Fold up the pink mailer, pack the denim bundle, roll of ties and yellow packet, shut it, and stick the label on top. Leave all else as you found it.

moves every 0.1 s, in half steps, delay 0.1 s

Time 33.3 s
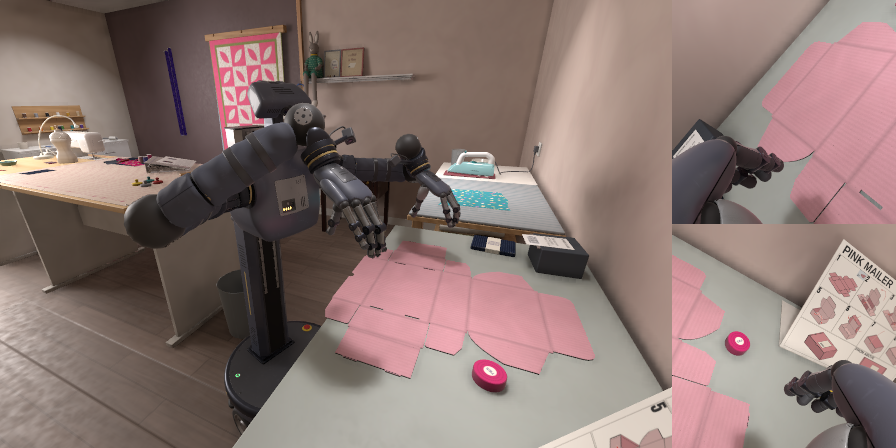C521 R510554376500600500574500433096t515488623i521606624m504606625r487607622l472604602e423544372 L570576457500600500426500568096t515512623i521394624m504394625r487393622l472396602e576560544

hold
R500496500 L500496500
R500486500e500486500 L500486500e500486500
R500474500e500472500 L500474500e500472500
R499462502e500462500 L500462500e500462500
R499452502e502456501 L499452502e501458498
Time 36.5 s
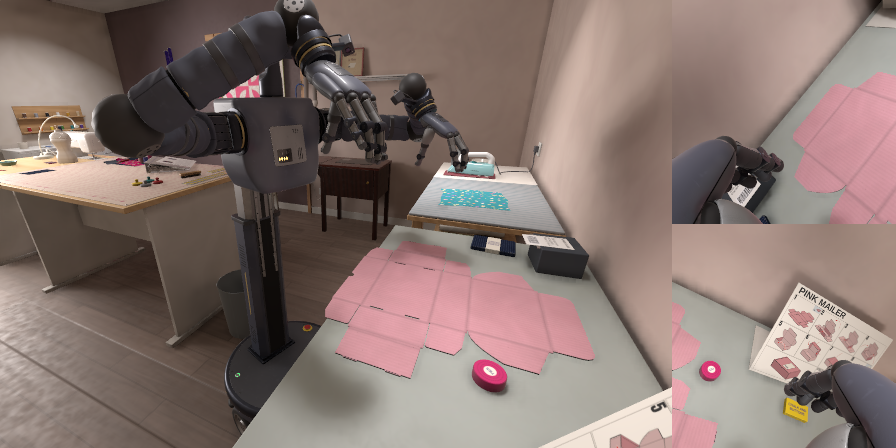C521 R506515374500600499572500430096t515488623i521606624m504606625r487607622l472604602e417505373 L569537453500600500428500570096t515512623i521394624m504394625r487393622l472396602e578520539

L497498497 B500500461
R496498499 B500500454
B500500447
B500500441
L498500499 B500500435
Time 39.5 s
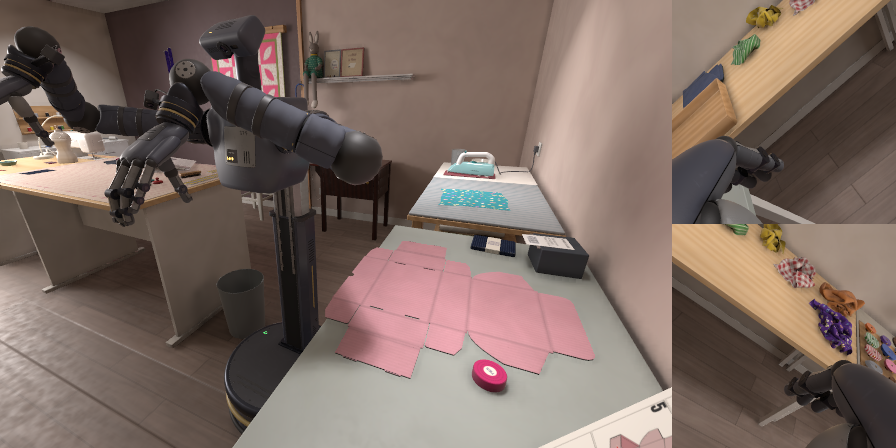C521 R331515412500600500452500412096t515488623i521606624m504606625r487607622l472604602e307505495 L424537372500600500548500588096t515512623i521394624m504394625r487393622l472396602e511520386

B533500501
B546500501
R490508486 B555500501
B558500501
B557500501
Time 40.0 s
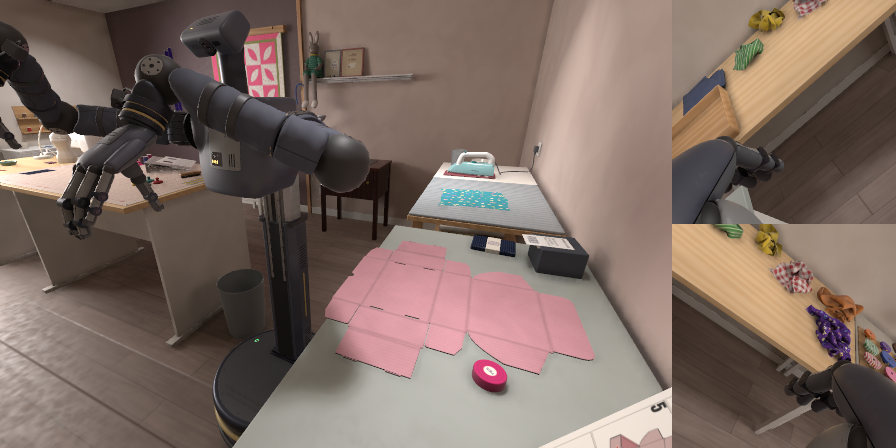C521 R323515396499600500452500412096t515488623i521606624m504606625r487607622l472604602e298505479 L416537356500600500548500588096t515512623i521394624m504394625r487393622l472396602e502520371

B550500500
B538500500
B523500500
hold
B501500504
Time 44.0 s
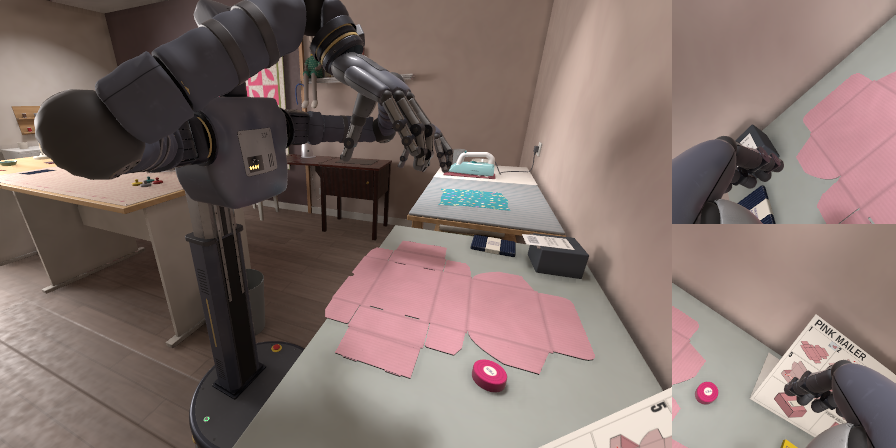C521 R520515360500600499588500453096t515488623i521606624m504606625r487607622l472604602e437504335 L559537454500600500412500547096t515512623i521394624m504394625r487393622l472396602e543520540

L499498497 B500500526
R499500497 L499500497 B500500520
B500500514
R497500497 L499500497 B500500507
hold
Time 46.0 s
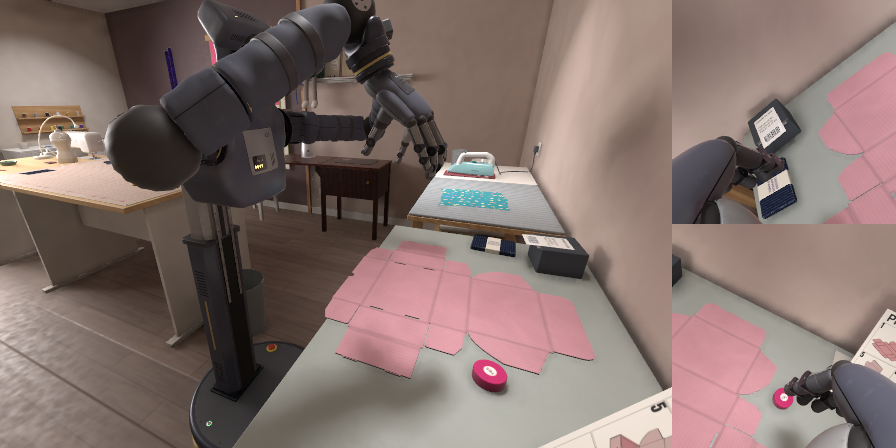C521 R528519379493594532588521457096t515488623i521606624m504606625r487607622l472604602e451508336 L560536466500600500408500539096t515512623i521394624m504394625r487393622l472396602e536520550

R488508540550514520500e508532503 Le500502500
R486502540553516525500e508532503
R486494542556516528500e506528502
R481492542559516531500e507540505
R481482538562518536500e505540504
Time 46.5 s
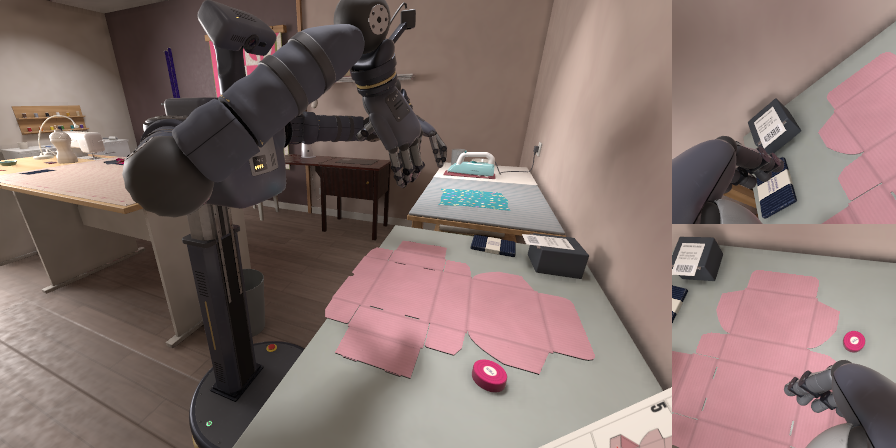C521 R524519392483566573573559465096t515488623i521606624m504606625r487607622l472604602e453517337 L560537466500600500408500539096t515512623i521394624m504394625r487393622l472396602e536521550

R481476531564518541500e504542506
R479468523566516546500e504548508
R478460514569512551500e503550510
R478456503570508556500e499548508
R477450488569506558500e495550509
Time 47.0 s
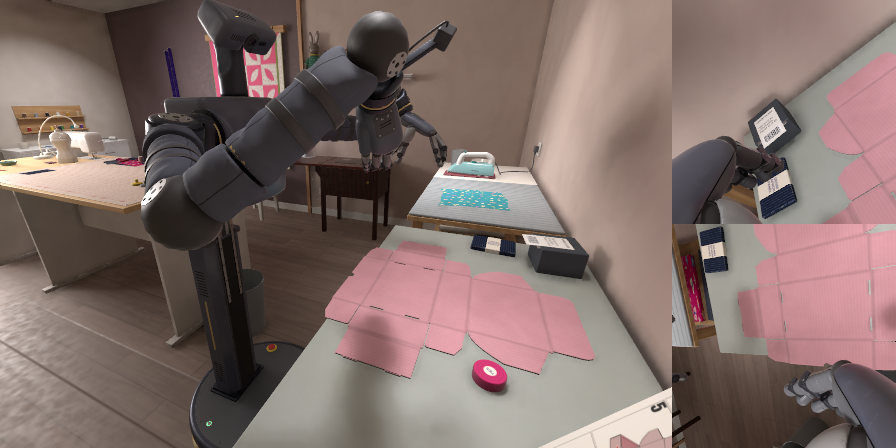C521 R518508399481503598536593504096t515488623i521606624m504606625r487607622l472604602e454529339 L560537466500600500408500539096t515512623i521394624m504394625r487393622l472396602e536520550

R476446471570502560500e492552510
R476446454571494563500e491556514
R482444443575490560500e488556515
R504438453576498543500e485548512
R529434476566512523500e485532506
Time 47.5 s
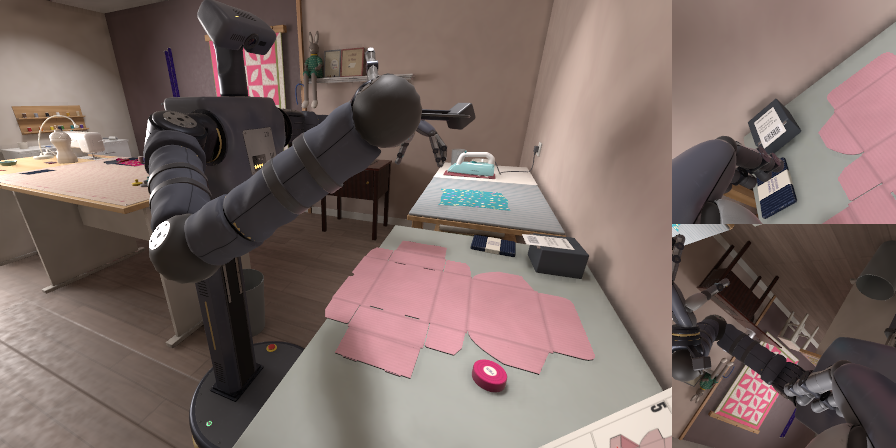C521 R514491388497436577485576563096t515488623i521606624m504606625r487607622l472604602e451542342 L560536466500600500408500539096t515512623i521394624m504394625r487393622l472396602e536520550

R546438497554524510500e487518502
R553448499546530508500e487512500
R557458494543534511500e485510499
R560468487542536514500e484508497
R562480481538536519500e484508497
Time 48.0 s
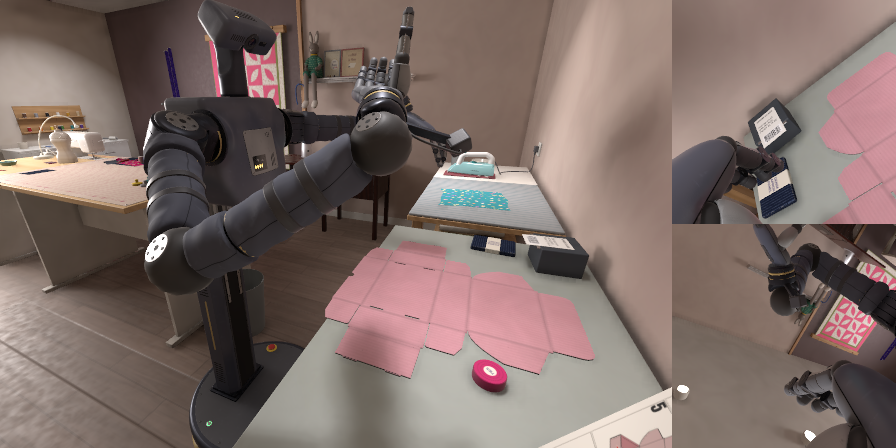C521 R529475383523408533499534594096t515488623i521606624m504606625r487607622l472604602e447548342 L560536466500600500408500539096t515512623i521394624m504394625r487393622l472396602e536520550

R563494477534536524500e484510499
R563510477533538528500e484508499
R564526475529538533500e482508498
R562542475525536538500e484508497
R559558476522534541500e486506497
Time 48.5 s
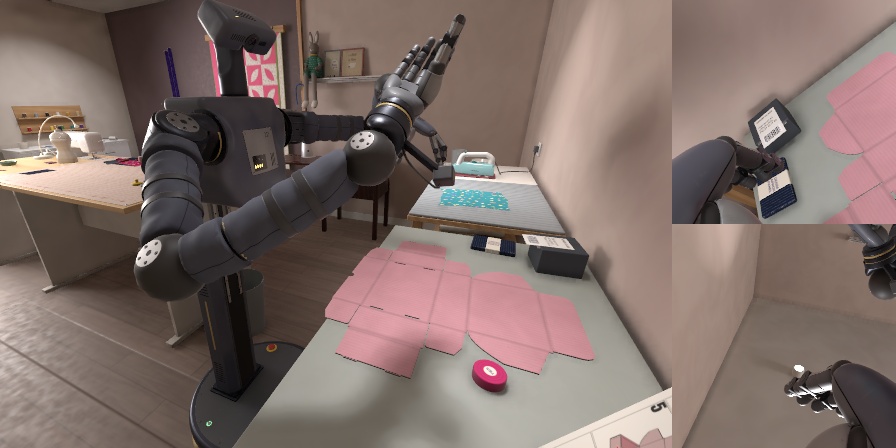C521 R546477375549413498523510597096t515488623i521606624m504606625r487607622l472604602e444550342 L560536466500600500408500539096t515512623i521394624m504394625r487393622l472396602e536520550

R553572480518534546500e486504497
R546586484513532549500
R536598489509530552500
R525606490509526554500e486504497
R516614484512522557500e485506499
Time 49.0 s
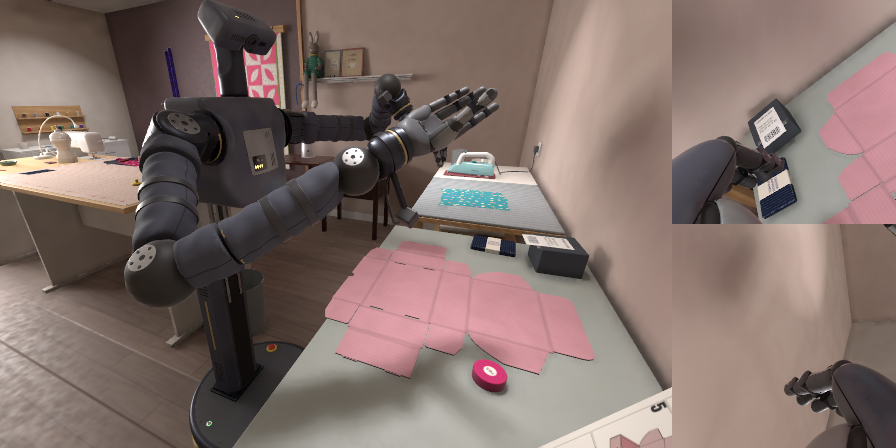C521 R559500369576443469546513588096t515488623i521606624m504606625r487607622l472604602e441552341 L560536466500600500408500539096t515512623i521394624m504394625r487393622l472396602e536520550

R507622479517520561500e485508499
R495624477521518562500e487506500
R481626481523516563500e487508502
R470624481527518562500e489510502
R465622473541524559500e492512506
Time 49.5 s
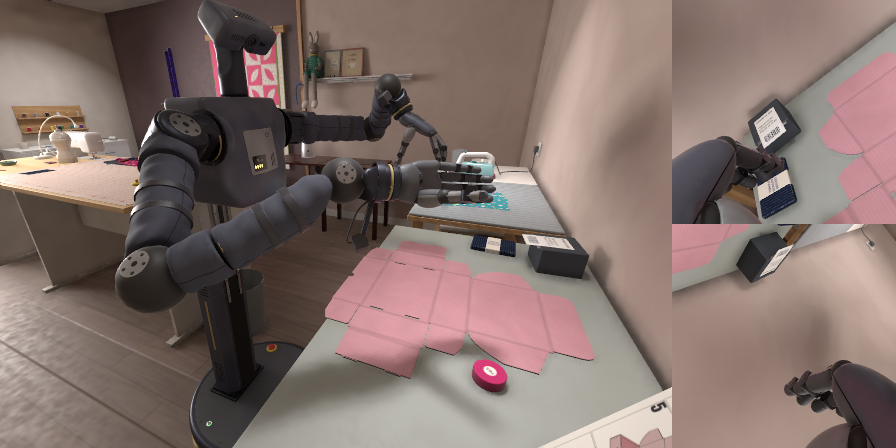C521 R559535364586497450549526583096t515488623i521606624m504606625r487607622l472604602e437554342 L560536466500600500408500539096t515512623i521394624m504394625r487393622l472396602e536520550

R464610462558534554500e495518509
R466594458565542544500e499518510
R466580463563544537500
R464570470558544533500
R462562476553544529500
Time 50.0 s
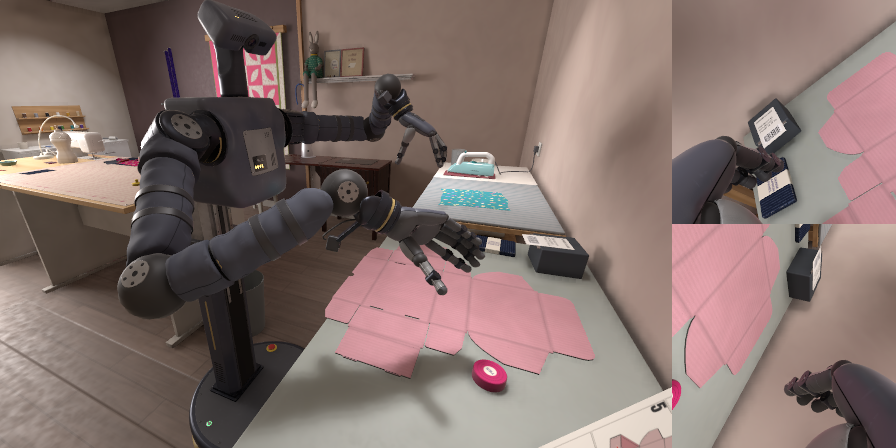C521 R548564354556559442568508573096t515488623i521606624m504606625r487607622l472604602e435558344 L560537466500600500408500539096t515512623i521394624m504394625r487393622l472396602e536520550

R462556482550544528500
R463550485546542526500
R465544490540540525500
R466540495537538521500
R467534497531534519500
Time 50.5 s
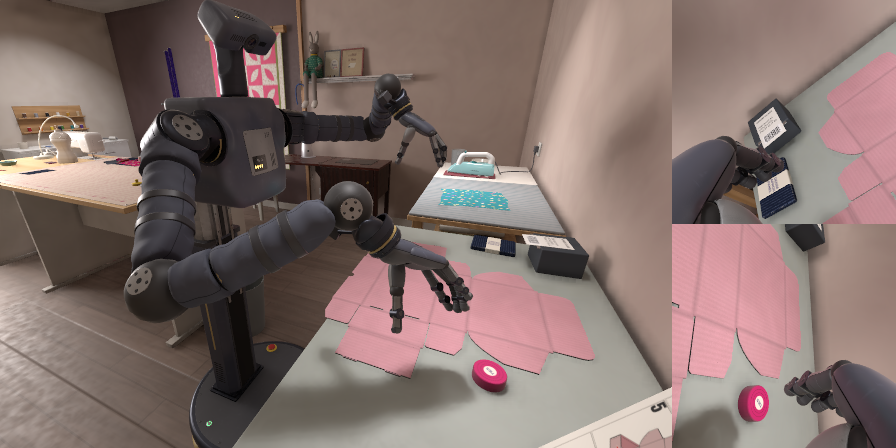C521 R537579350518590460590502544096t515488623i521606624m504606625r487607622l472604602e435562346 L560536466500600500408500539096t515512623i521394624m504394625r487393622l472396602e536520550

R469530498528532518500
R473526499526528517500
R477522500522526516500
R481516500517522512500
R483514500513518511500
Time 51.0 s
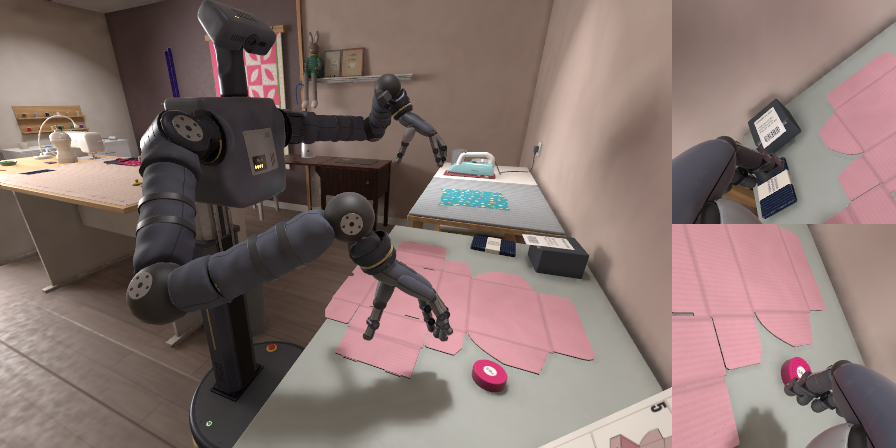C521 R528586351494598481598509519096t515488623i521606624m504606625r487607622l472604602e434564347 L560536466500600500408500539096t515512623i521394624m504394625r487393622l472396602e536520550

R485510501510514508500
R490508503508510507500
R493504502505506504500
hold
hold
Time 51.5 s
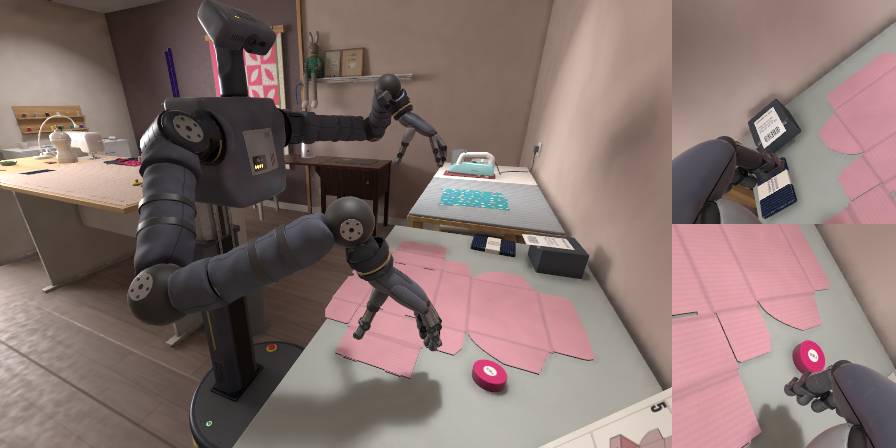C521 R525589351487599490599514510096t515488623i521606624m504606625r487607622l472604602e434565348 L560536466500600500408500539096t515512623i521394624m504394625r487393622l472396602e536520550

L502506501500502500500
L516540508504512501500
L533578516508524503500
R502500501 L540598520508528503500
L540600520508530503500
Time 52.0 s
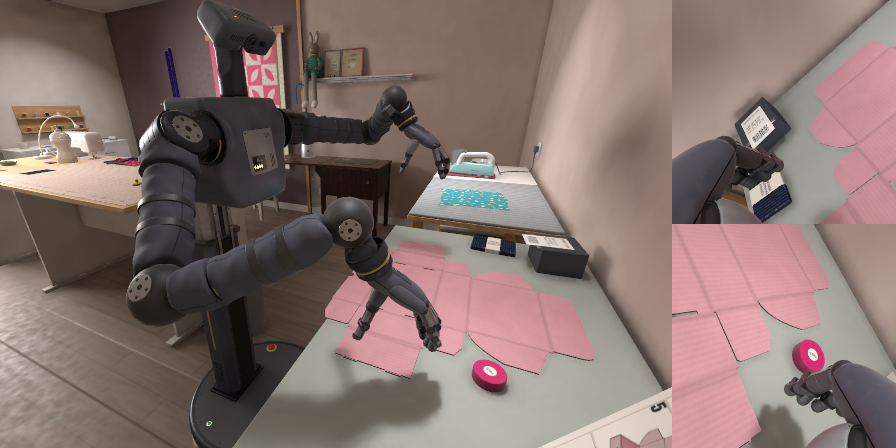C521 R525589351487599490599514510096t515488623i521606624m504606625r487607622l472604602e434565348 L564547468499600504413497549096t515512623i521394624m504394625r487393622l472396602e534524554

L540598518508530503500
L540596518508530503500
L538596518508530503500e488522511
L538598518508528503500e492520504
L540598518508528501500e498520495
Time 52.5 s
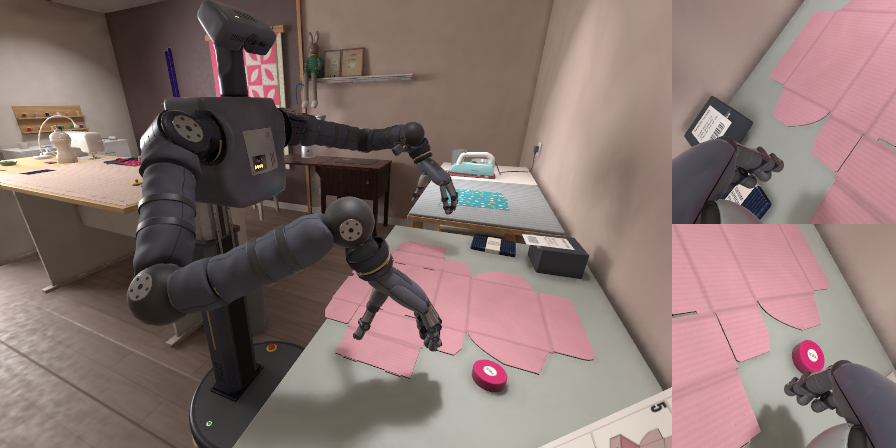C521 R525589351488599490599514510096t515488623i521606624m504606625r487607622l472604602e434565348 L575573473498599512430490571096t515512623i521394624m504394625r487393622l472396602e529532559

L536592517508528501500e499524491
L521556512504518501500
L508520503
hold
L498498499501500498500
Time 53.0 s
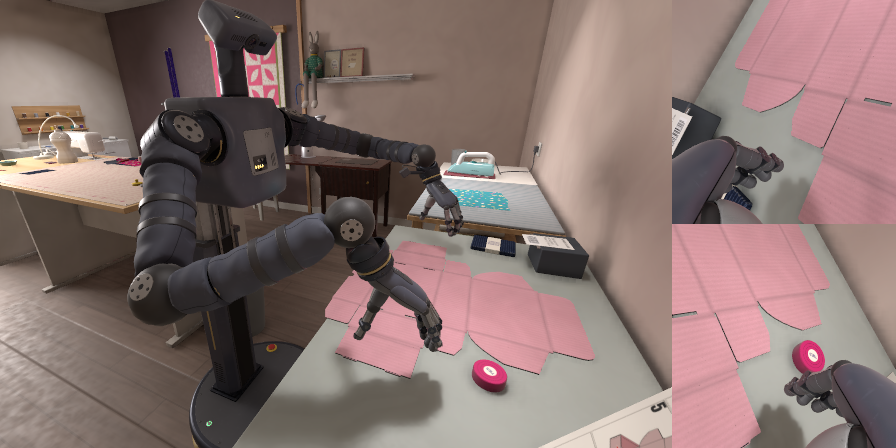C521 R525589351487599490599514510096t515488623i521606624m504606625r487607622l472604602e434565348 L581589476498599516442486580096t515512623i521394624m504394625r487393622l472396602e529537558

hold
hold
R506528500 L506526500
R512554502 L512552502
R514566503501500503500 L515564501
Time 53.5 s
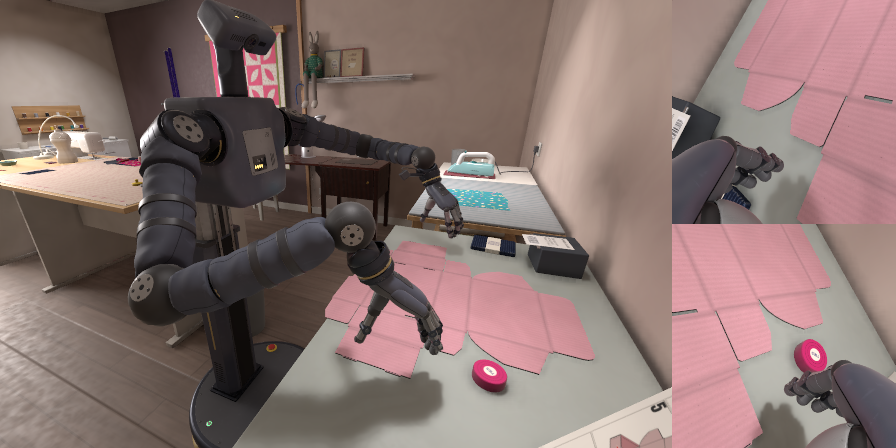C521 R526592351487599490599514510096t515488623i521606624m504606625r487607622l472604602e434566348 L582592477499599516442486580096t515512623i521394624m504394625r487393622l472396602e529537558

R513558500 L515558501
R508544503 L508544501
R501526503 L502528501
R496516501 L497516501
R493514502 L493514502
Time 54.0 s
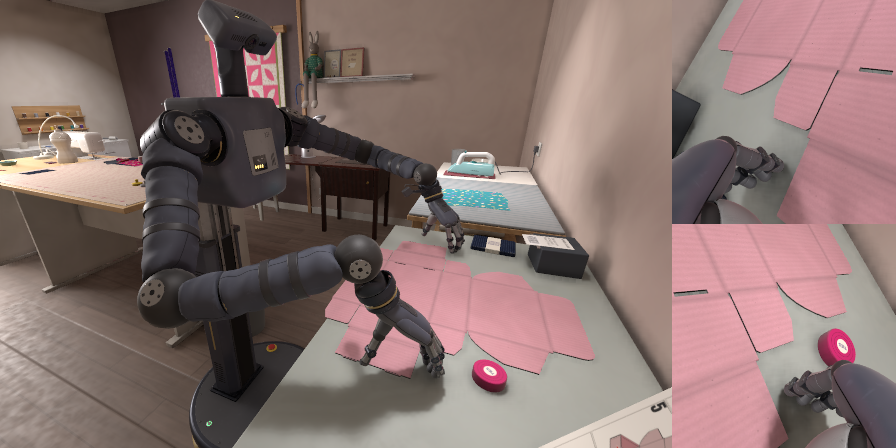C521 R528604352486599490598515510096t515488623i521606624m504606625r487607622l472604602e434570352 L584604477499599516442486580096t515512623i521394624m504394625r487393622l472396602e528543555

R490508505 L490508505
R485506507 L483506507
R478504509 L477504511
R468504512 L469504515m501502501
R452504522m501497501 L454504522m501503501
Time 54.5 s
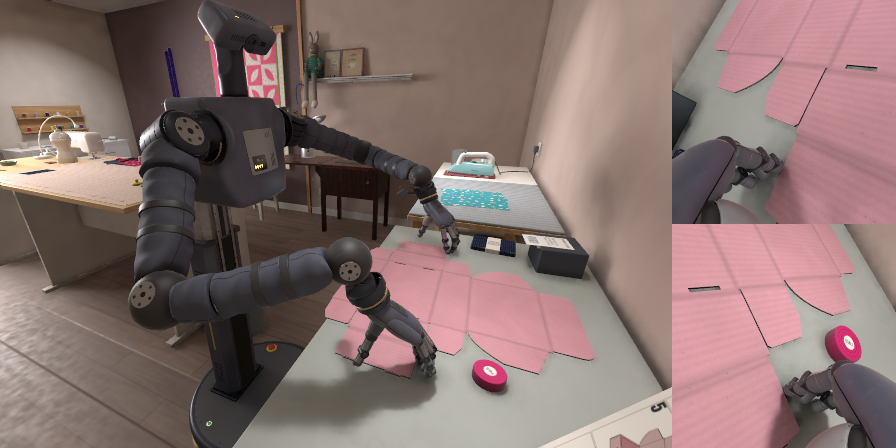C521 R524605354488599490599513510096t515488623i521606624m503609625r487607622l472604602e429571352 L580605479500599515442487580096t515512623i521394624m503391625r487393622l472396602e526543559

R439504530m501496501 L439504530
R430504531e437504499 L429504533m501504501
R430504531m501496501 L429504533m501505501
R445504525m501496501 L445504525m501505501
R462504517 L464504517
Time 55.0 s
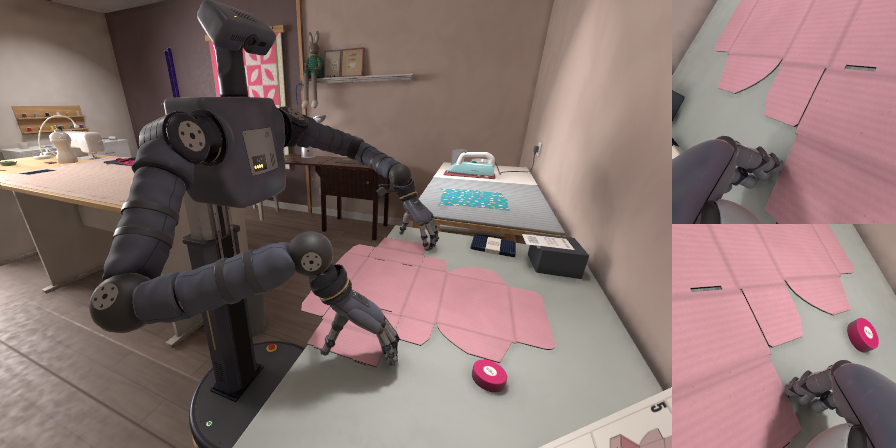C521 R509605360488599490599513510096t515488623i521606624m504607625r487607622l472604602e416571351 L565605485500599515442488580096t515512623i521394624m504393625r487393622l472396602e520540568

R483504507 L482504511
R495502502m501497501 L494502504m501503501
R503494499 L503494499
R508482496m501497501 L508482496
R508456496m500499500 L508456496m501500500
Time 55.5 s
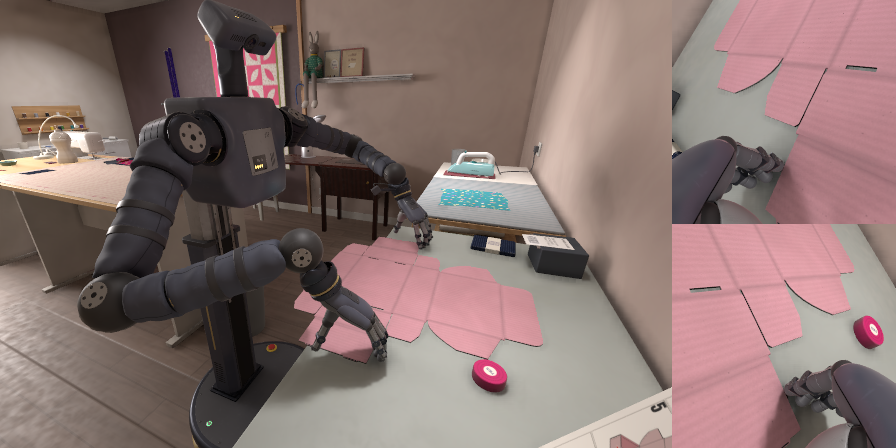C521 R506604362487599490599514510096t515488623i521606624m505604626r487607622l472604602e412570350 L562604487499599516442487580096t515512623i521394624m505396626r487393622l472396602e518539571

R504440508500498500500m499502499 L507438498498502499500m500498499
R507458547495492496500 L524454491488508498500m499497499e502478505
R514490587493484491500 L548480485477516494500
R519508610489480490500m500501500 L562494479471520492500
R520508613489482490500 L564498480469520491500
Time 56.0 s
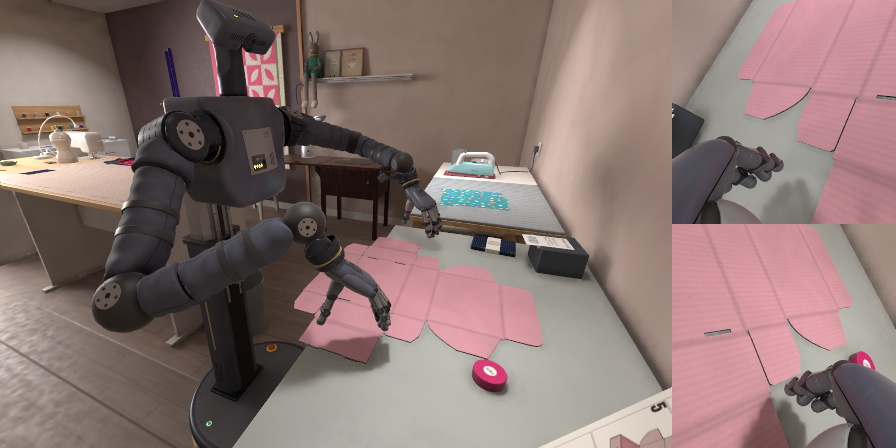C521 R509596373492599485598510518096t515488623i521606624m504606625r487607622l472604602e418570351 L570595483503600505448497586096t515512623i521394624m504394625r487393622l472396602e518535572

R518508612489482488500 L563498477469520491500
R518508612491480489500 L561496477469520491500
R516508612491480490500 L561496477469518491500
R519508610489480490500 L564498480467518491500
R519508610489480488500 L564500480468520489500
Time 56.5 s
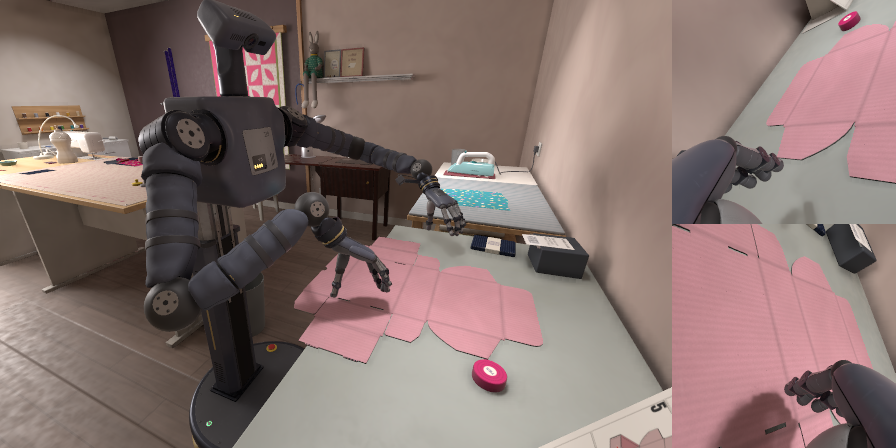C521 R514598403505597475594504534096t515488623i521606624m504606625r487607622l472604602e428580362 L587593476509597476465526590096t515512623i521394624m504394625r487393622l472396602e521541567

R519510610491480489500 L563498477470520490500
R517510610491480489500 L564498475470520490500
R517510610491480490500 L558498478472518490500
R519508610489480490500 L536500487481512493500
R517508603491482489500 L512500496
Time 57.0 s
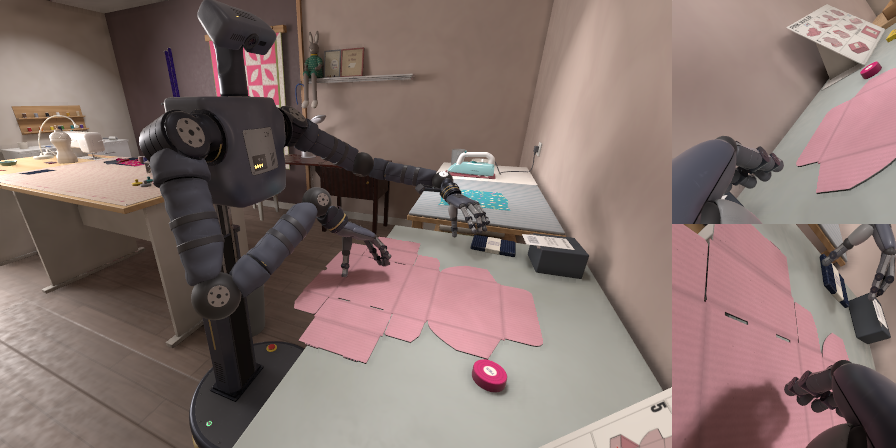C521 R520600432520593469587499550096t515488623i521606624m504606625r487607622l472604602e440587378 L603593470510585449483552584096t515512623i521394624m504394625r487393622l472396602e526554549

R509504567494488492500
hold
hold
L501500498
hold
